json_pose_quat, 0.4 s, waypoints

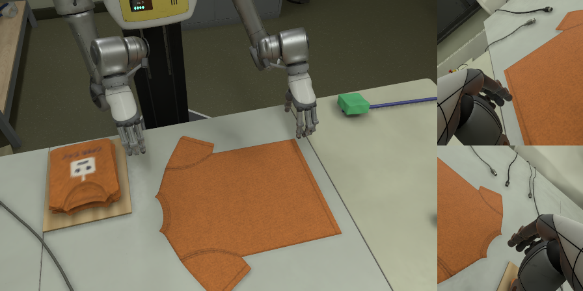R 495 -157 179, 0 0 -100, 100 -1 0, 95, tips 10 -4 134, 25 106 136, 6 107 135, -11 107 131. L 556 311 143, 0 0 -100, -100 0 0, 94, tips 10 4 134, 25 -106 136, 6 -107 135, -11 -107 131. Base. Camera 1171 -142 905, -60 21 -77, 32 95 0
{"right": {"position": [0.495, -0.157, 0.179], "rotation": [0.000, -0.710, -0.704, 0.002], "gripper": 0.095, "thumb": [0.010, -0.004, 0.134], "index": [0.025, 0.106, 0.136], "middle": [0.006, 0.107, 0.135], "ring": [-0.011, 0.107, 0.131]}, "left": {"position": [0.556, 0.311, 0.143], "rotation": [0.001, 0.707, -0.707, 0.000], "gripper": 0.094, "thumb": [0.010, 0.004, 0.134], "index": [0.025, -0.106, 0.136], "middle": [0.006, -0.107, 0.135], "ring": [-0.011, -0.107, 0.131]}, "base": [0.000, 0.000, 0.000]}

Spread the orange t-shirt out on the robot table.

{"right": {"position": [0.485, -0.122, 0.172], "rotation": [0.000, -0.742, -0.670, 0.002], "gripper": 0.064, "thumb": [0.012, 0.012, 0.134], "index": [0.025, 0.090, 0.135], "middle": [0.006, 0.090, 0.135], "ring": [-0.011, 0.090, 0.131]}, "left": {"position": [0.553, 0.317, 0.129], "rotation": [0.002, 0.702, -0.712, 0.000], "gripper": 0.063, "thumb": [0.013, -0.012, 0.134], "index": [0.025, -0.090, 0.136], "middle": [0.006, -0.090, 0.135], "ring": [-0.011, -0.090, 0.131]}}
